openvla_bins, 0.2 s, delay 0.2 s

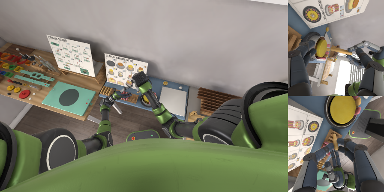R -46 -65 811, 0 42 91, 32 86 -40, 6, tips 0 -12 144, 12 10 147, -12 11 146. L -120 -45 856, 86 -35 38, 17 -50 -85, 104, tips 0 61 146, 12 -60 147, -12 -59 147. Base. Camera 933, 0 -42 -91

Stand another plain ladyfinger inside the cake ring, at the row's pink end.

148 149 130 126 146 166 0 128 128 128 128 128 128 128 128 128 93 125 149 88 82 117 236 128 128 128 128 128 128 128 128 128 128 128 128
